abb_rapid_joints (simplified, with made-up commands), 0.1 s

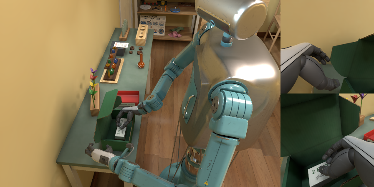R joints 31 20 -76 99 160 67 -35, 447 11 79, 42 65 -64, 77 -62 -12, 16, tips 15 31 124, 21 63 125, 5 61 124. L joints 11 40 -32 93 76 -7 20, 507 182 127, 32 -79 -52, -94 -23 -24, 56, tips 16 -12 124, 21 -82 125, 5 -83 125. Torso joints 435. Base. Camera 254 727 962, 9 -74 -67, -99 -12 0
T_ROB_R: MoveAbsJ [31.0,19.9,-76.1,99.2,160.2,66.8,-35.0], v10, fine, tool0;
T_ROB_R: g_MoveTo 16.3;
T_ROB_R: Set_thumb [15.3,30.6,124.0];
T_ROB_R: Set_index [21.4,62.9,125.1];
T_ROB_R: Set_middle [4.7,61.0,123.6];
T_ROB_L: MoveAbsJ [11.1,40.3,-31.9,93.0,76.3,-7.2,19.8], v10, fine, tool0;
T_ROB_L: g_MoveTo 55.7;
T_ROB_L: Set_thumb [15.5,-11.8,124.1];
T_ROB_L: Set_index [21.2,-82.4,125.3];
T_ROB_L: Set_middle [4.5,-82.7,125.3];
Set_torso [434.7];
Set_base [0.0,0.0,0.0];

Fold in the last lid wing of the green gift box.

T_ROB_R: MoveAbsJ [30.8,19.8,-76.3,98.5,160.5,66.5,-34.8], v60, fine, tool0;
T_ROB_R: g_MoveTo 18.6;
T_ROB_R: Set_thumb [15.4,30.5,124.3];
T_ROB_R: Set_index [21.5,62.8,125.2];
T_ROB_R: Set_middle [2.8,65.8,126.5];
T_ROB_L: MoveAbsJ [7.6,32.6,-23.8,94.3,61.2,-14.6,28.9], v400, fine, tool0;
T_ROB_L: g_MoveTo 55.9;
T_ROB_L: Set_thumb [15.4,-11.6,124.1];
T_ROB_L: Set_index [21.2,-82.5,125.3];
T_ROB_L: Set_middle [4.5,-83.0,125.2];
Set_base [-0.1,0.0,0.0];
